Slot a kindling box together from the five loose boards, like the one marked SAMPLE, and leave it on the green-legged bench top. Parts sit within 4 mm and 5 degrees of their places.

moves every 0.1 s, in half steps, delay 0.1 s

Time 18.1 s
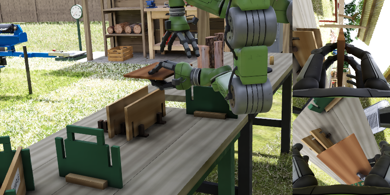C515 R522566657500600500554500416126t519403630i518596632m482597632r482403632e586522616 L499576620413500550500400500002t518508646i518490646m482490646r482508645e558569512

R426500424500440500500e456484481
R438502437500450503500e463486486
R460510457500466503500e477496490
R481518477500482503500e489508496
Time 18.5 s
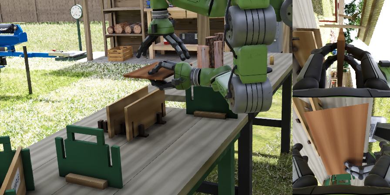C515 R507567642500600500583500445126t519403630i518596632m482598632r482402632e577519612 L499576620413500550500400500002t518508646i518490646m482490646r482508645e558568512

R497514493e497508500
R502506499
hold
R502498499500500500500
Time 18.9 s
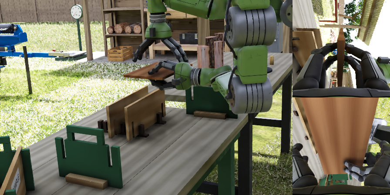C515 R505569640500600500586501449126t519403630i518596632m482598632r482402632e576520611 L499576620413500550500400500002t518508646i518490646m482490646r482508645e558569512

R502498499
hold
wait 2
R504498499 L503498500
hold
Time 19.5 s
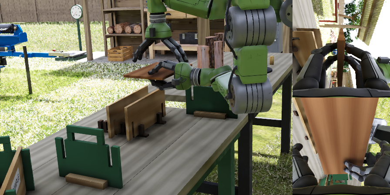C515 R505569640500600500586500449126t519403630i518596632m482598632r482402632e576520611 L499576620413500550500400500002t518508646i518490646m482490646r482508645e558569512

R503498500
hold
hold
R503518497t500504504i500495503m500495503r500505503
R502534496498498501500t500505504r500506503
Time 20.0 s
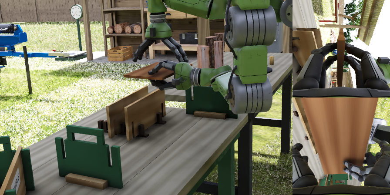C515 R505571640500600500586501449126t519404631i518596633m482597632r482403632e576521611 L499576620413500550500400500002t518508646i518490646m482490646r482508645e558569512

R502538496t500505504i500495503m500495503
R502528499t500505504i500495503m500495503r500505503
R503518497i500495504r500505504
Rt500504504i500495504m500496503
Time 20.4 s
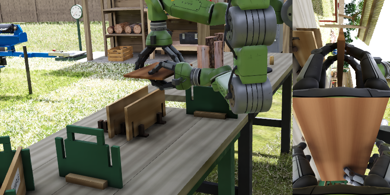C515 R505577640499600499586500450126t519410636i518590636m482591635r482409636e577524611 L499576620413500550500400500002t518508646i518490646m482490646r482508645e558569512

Rt500504503i500495503m500494504r500504503
Rt500505504i500494504r500505504
Rt500506504i500499501m500495504r500501501
Rt500504502i500495503m500495503r500506503
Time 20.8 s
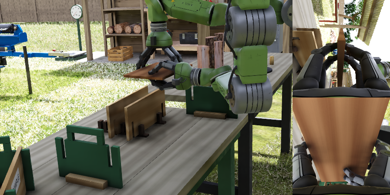C515 R505577640499600500586500450126t519414640i518587639m482587639r482413639e577524611 L499576620413500550500400500002t518508646i518490646m482490646r482508645e558569512

Rt500512505i500480508m500482508r500519508
Rt500520507i500465511m500467510r500532510
Rt500524508i500461511m500463511r500537511
Rm500464510r500536510
Lt500478488i500534478m500534479r500470482
L502498499t500492497i500513495m500513495r500489496
L502500499t500501500i500499500m500500501r500501500
Lt500501500m500499500
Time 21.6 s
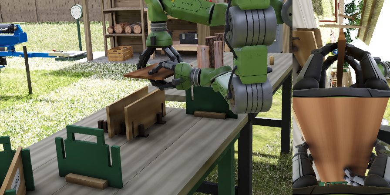C515 R505577640499600499586500449126t519416640i518584640m482584640r482416640e577524611 L499576620413500550500400500003t518509646i518489646m482489646r482508646e558569512

Lt500501499i500499499m500499499r500501499
Lt500502499i500499499m500499499r500502499
Lt500506500i500495500m500496499r500506500
Lt500512501i500488500m500489500r500513501
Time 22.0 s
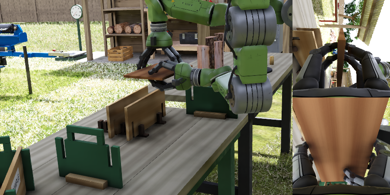C515 R505577640499600499586500449126t519416640i518584640m482584640r482416640e577524611 L499576620413500550500400499009t518512646i518487646m482486646r482510645e558569512

R505496503 L501498494t500514501i500485500m500484500r500516501
R517496525 L489498473t500511500i500489500m500489500r500512501
R529498546 L474498452i500495500m500495500
R533498550 L472498446t500502500
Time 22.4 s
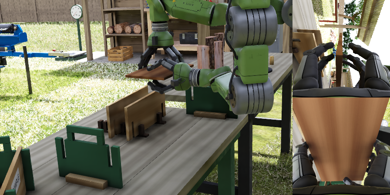C515 R507577643499600499586500450126t519416640i518584640m482584640r482416640e578524612 L497576617413500550500400500037t518526646i518473646m482472646r482526646e558569510

R530498543 L476498455
R532500530 L483498470497494493500r500501500
R543506522 L486496480493490482500
R566512524502498499500 L486496483492484471500
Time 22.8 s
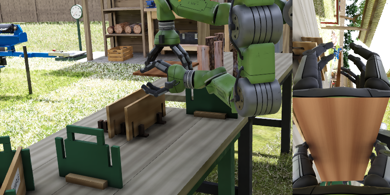C515 R514578652499600499586500450126t519416640i518584640m482584640r482416640e581525615 L492576609413504548496400501039t518527647i518473646m482472646r482527647e560568503

R585516532 L484498477488478463500
R593518535500496500500e556524493 L483496475486476457500e496504521
R590518535e552530494 L481496474485476456500e493504552
R578516530500498497500e540528496 L478498476484474454500e489504563
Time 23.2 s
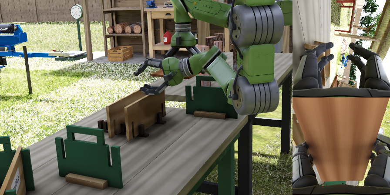C515 R531582659499600500587501452126t519416640i518584640m482584640r482416640e592529613 L488576604411531534469405507039t518527647i518473646m482472646r482527647e560568507

R560512523500498497500 L477498478485474453500e482500573
R541508516 L476498476486476454500e476496576
R528504509 L477498475486474454500
R514500501 L479498474495468455500
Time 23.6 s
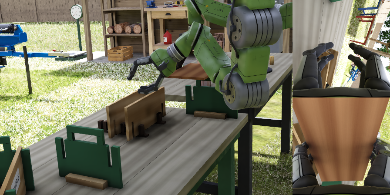C515 R542584664499600500588500453126t519416640i518584640m482584640r482416640e599533612 L484577598422561514439421508039t518527647i518473646m482472646r482527647e557568520

R506498498 L479496474506462457500
L477498475513458459500
L477498475513456459500
L477500475513456459500
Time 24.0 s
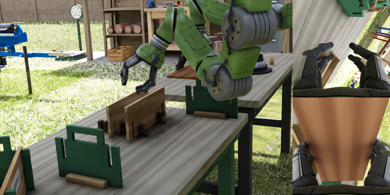C515 R544585664500600500588500452126t519416640i518584640m482584640r482416640e600533612 L479577593443582500419444485039t518527647i518473646m482472646r482527647e549565533

L476500473513456459500
L477500472513456459500
L479500474514456460500
L479500474514456460500
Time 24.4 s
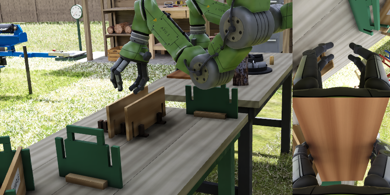C515 R544585664500600500588500452126t519416640i518584640m482584640r482416640e600533612 L475578588471595494416471454039t518527647i518473646m482472646r482527647e538558540

L479500471514456460500
L479500471513448469500
L480502472511440481500
L479502471505432491500
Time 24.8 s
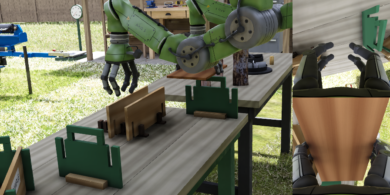C515 R544585664500600500588500452126t519416640i518584640m482584640r482416640e600533612 L471579582497600498434496425039t518527647i518473646m482472646r482527647e530546539

L479502471503426497500
L479502471503424500500
Rt500522508i500461511m500465510r500534510 L479502471500424500500
L478500469500424500500
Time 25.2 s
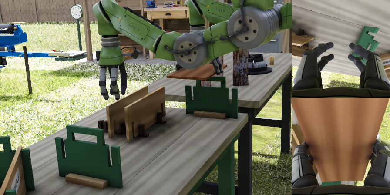C515 R544585664500600500588500452126t519416640i518584640m482584640r482416640e600533612 L466579576500600500482500402039t518527647i518473646m482472646r482527647e528542537

L478502469500424500500
L479502468501424502500
L478500469501424502500
L479502471500424500500
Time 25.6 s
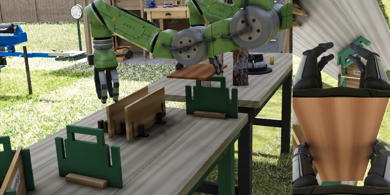C515 R543585664500600500588500452126t519416640i518584640m482584640r482416640e600533612 L460580569500600500543500410039t518527647i518473646m482472646r482527647e526538534

L482502471500424500500
L483500473500424500500
L483500473500424500500
L483500475500424500500
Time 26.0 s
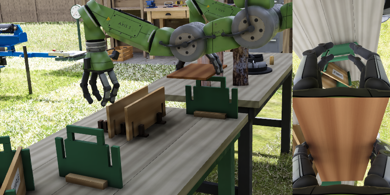C515 R543585664500600500588500452126t519416640i518584640m482584640r482416640e600533612 L456581564501600500584500446039t518527647i518473646m482472646r482527647e524535532

L484502477500424500500
L484502477500424500500
L484500477501424502500
L483500475498424501500
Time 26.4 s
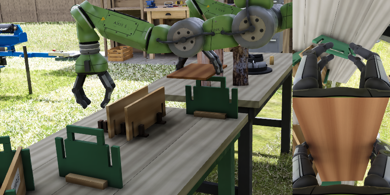C515 R543585664500600500588500452126t519416640i518584640m482584640r482416640e600533612 L453581560501600501600499492039t518527647i518473646m482472646r482527647e523533531

L486502476500424500500
L484500477500424500500
L484500477500424500500
L483502475498424501500
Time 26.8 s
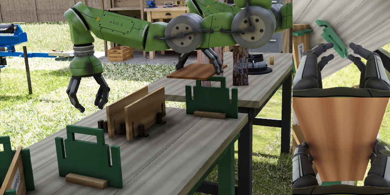C515 R543585664500600500588500452126t519416640i518584640m482584640r482416640e600533612 L449582555501600501589499545039t518527647i518473646m482472646r482527647e521529530

L486506476500428500500
L488516479500438500500
Re498502501 L490528485500450500500e495486497
L495534491498468501500
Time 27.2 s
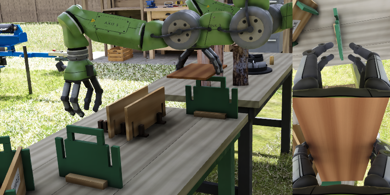C515 R543585663500600500588500452126t519416640i518584640m482584640r482416640e600533612 L445584551501600501557499582039t518527647i518473646m482472646r482527647e519527528

L499530496500486503500
L503520497
hold
L502498499500500500500
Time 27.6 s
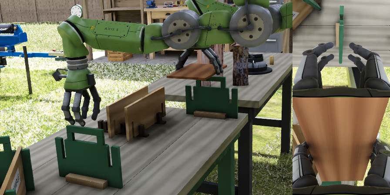C515 R543585664500600500588500452126t519416640i518584640m482584640r482416640e600533612 L445590550500600501548499588039t518527647i518473646m482472646r482527647e519527528

hold
hold
L504516499t500497500i500502500m500502500r500497500
L504536499t500495500i500504500m500504500r500495500
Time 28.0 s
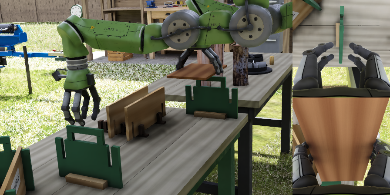C515 R543585663500600500588500452126t519416640i518584640m482584640r482416640e600533612 L444591550500600501548499588038t518527647i518473646m482472646r482527647e519527528

L503560497t500495500m500504500
L503570497t500495500i500504500m500504500r500495500
L503570497t500495500i500504500m500504500r500495500
L502556499t500495500i500504500m500504500r500495500
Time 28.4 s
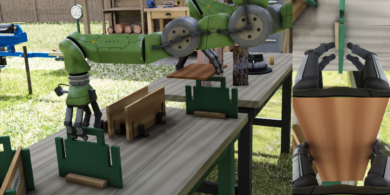C515 R543585664500600500588500452126t519416640i518584640m482584640r482416640e600533612 L445603549501600500548499588028t518521647i518477646m482477646r482522647e519531528

Ri500460511m500466510 L502540499t500495500i500504500m500504500r500495500
L504526499t500495500i500504500m500504500r500495500
L504512499t500495500i500504500m500504500r500495500
Lt500495500i500504500m500504500r500495500
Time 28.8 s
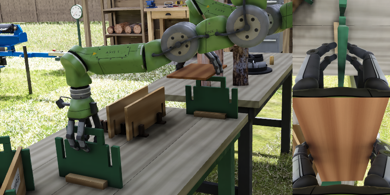C515 R543585663500600500588500452126t519416640i518584640m482584640r482416640e600533612 L445611549501600501548499588017t518514647i518482646m482481646r482516647e518535528

L502498499t500495500i500504500m500504500r500495500
Lt501500500i500504500m500504500r500495500
Lt500501500i500504500m500504500r500495500
Li500499500m500505500r500499500
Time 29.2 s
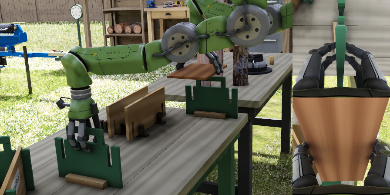C515 R544585664500600500588500452126t519416640i518584640m482584640r482416640e600533612 L445611549500600501548499588010t519512647i518485647m482485646r482511647e518535528

Lt500493497i500508497m500508497r500491496
Lt500481491i500525488m500524488r500474486
R503502500 L503496500500502500500t500471483i500538476m500538475r500461473
R503522500 L507478505498508501500t500470481i500541472m500541471r500458469
R502548499 L516460513498516501500
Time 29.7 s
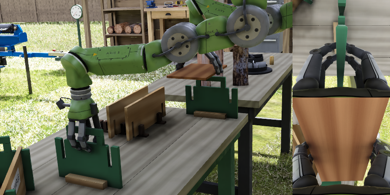C515 R543585664500600500588500452126t519416640i518584640m482584640r482416640e600533612 L445611549500600500549499587006t519509646i518487646m482487646r482509646e518535528

R503582497500498500500 L536462532500536500500t500472482r500460470
R503608497 L556476550502558499500
R502620499500500500500 L563488559500570500500
R502618499500500500500 L565494561500572500500
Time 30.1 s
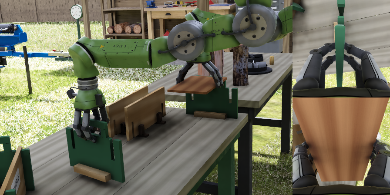C515 R543601663501600500588499453126t519416640i518584640m482584640r482416640e600540612 L451605555500600500569500573005t519508645i518487646m482488646r482509646e524534529

R502604499 L565498561500574500500
R502586499e498520501 L565498561500574497500e532516510
R502568499e494522505 L566498560500574497500e513510507
R502554499e497514503 L566498560502572499500e526512510
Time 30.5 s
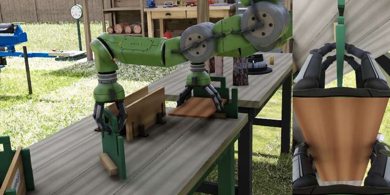C515 R543625664502600499588498453126t519416640i518584640m482584640r482416640e598548613 L466605570500600500598500521005t519508645i518487646m482488646r482509646e534538532

R503540497 L566498560502572499500
R502528499 L565496561502572499500
R502516499 L566498560500574500500
L565498561500574500500
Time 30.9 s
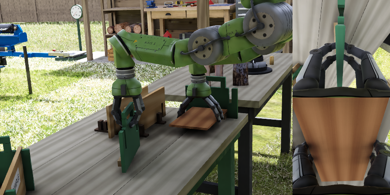C515 R543633663501600499588498453126t519416640i518584640m482584640r482416640e598550614 L478605581500600500597500475005t519508645i518487646m482488646r482509646e538539533

L565498558500572497500
L563496559500572497500
L563498559502572499500
L565498561502572499500
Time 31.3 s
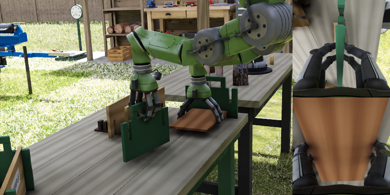C515 R543634664501600500588499453126t519416640i518584640m482584640r482416640e598550614 L491605594501600499570499429005t519508645i518487646m482488646r482509646e541540536

Ri500459511 L566496560502572499500
L565498558500572500500
L563498559500572500500
L563498559502572499500
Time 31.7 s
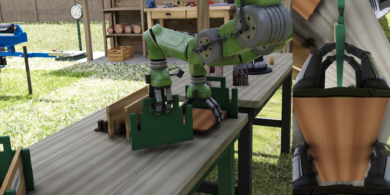C515 R543634664501600500588499453126t519416640i518584640m482584640r482416640e598550614 L506605609500600499518499402005t519508645i518487646m482488646r482509646e544541543

L562496558502572499500
L560496555502568499500i500541471r500460471
L553504547502558499500
L542512536502546499500
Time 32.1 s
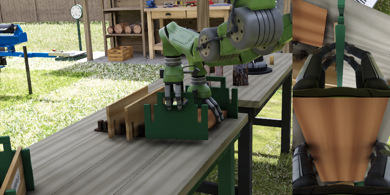C515 R543634664501600500588499453126t519416640i518584640m482584640r482416640e598550614 L517605620500600499473499404005t519508645i518487646m482488646r482509646e546541548

L524520520500528500500
L508520507
L502514499
hold
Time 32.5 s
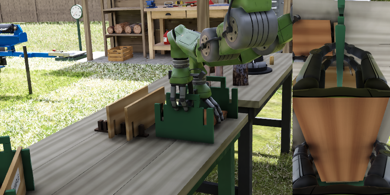C515 R543634664501600500588499453126t519416640i518584640m482584640r482416640e598550614 L523609625500600498452498412005t519508645i518487646m482488646r482509646e547542553

hold
hold
hold
hold
hold
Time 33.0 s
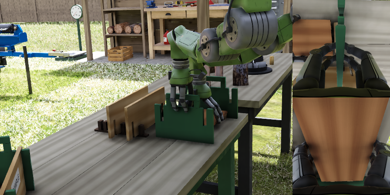C515 R543634664501600500588499453126t519416640i518584640m482584640r482416640e598550614 L523610625500600499452499412005t519508645i518487645m482488646r482509646e546542553

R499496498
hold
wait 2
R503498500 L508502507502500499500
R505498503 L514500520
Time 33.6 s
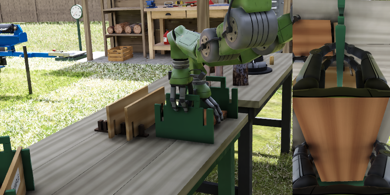C515 R543634664501600500588499453126t519416640i518584640m482584640r482416640e597550614 L523610625500600499452499412005t519508645i518487645m482488646r482509646e546542553

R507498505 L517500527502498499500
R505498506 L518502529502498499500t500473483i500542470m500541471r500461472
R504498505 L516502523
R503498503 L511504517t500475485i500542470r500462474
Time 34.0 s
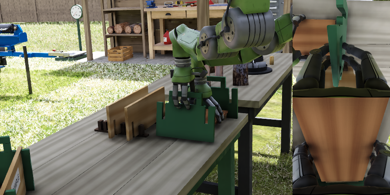C515 R544634665501600500588499453126t519416640i518584640m482584640r482416640e598550614 L526609631500600499453499412005t519507644i518486646m482487646r482508645e547541557

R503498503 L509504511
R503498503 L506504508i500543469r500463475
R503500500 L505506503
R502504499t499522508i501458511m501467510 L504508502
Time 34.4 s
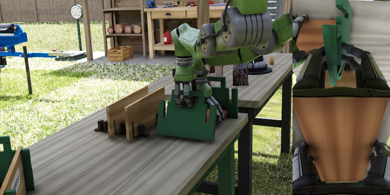C515 R544634666501600500588499453126t519416640i518584640m482584640r482416640e598550615 L527609634500600499453499412005t519507644i518486647m482486647r482507644e547539560

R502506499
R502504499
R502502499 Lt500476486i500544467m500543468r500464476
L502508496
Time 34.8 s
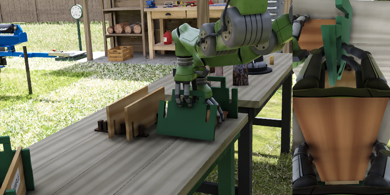C515 R545635666501600500588499453126t518416640i518584640m482584640r482416640e597550615 L528609634500600499453499412005t519506644i518486647m482486647r482507644e547539561

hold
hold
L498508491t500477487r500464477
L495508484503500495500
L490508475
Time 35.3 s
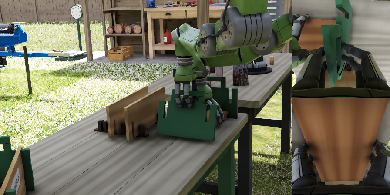C515 R545635666501600500588499453126t518416640i518584640m482584640r482416640e597550615 L527609634500600499453499412005t519507644i518486647m482486647r482507644e547540560

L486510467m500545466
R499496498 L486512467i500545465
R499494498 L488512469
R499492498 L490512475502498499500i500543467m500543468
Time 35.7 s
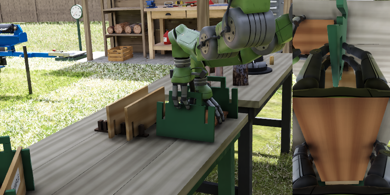C515 R545635666501600500588499453126t518416640i518584640m482584640r482416640e597550615 L525609629501600501452501412005t519508645i518487646m482487646r482508645e546541555

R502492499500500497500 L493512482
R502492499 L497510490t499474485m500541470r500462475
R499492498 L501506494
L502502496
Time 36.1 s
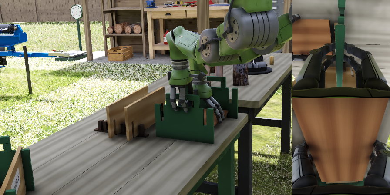C515 R545634666502600500588498453126t518416640i518584640m482584640r482416640e597550615 L523610626502600501453502412005t518509645i518488645m482488645r482509646e546542552

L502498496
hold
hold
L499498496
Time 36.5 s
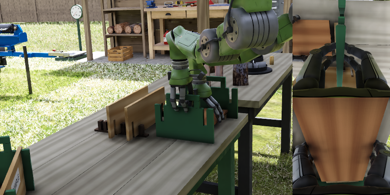C515 R544634666502600500588498453126t518416640i518584640m482584640r482416640e597550615 L523610626502600501453502412005t518509646i518488645m482488645r482509646e546542552

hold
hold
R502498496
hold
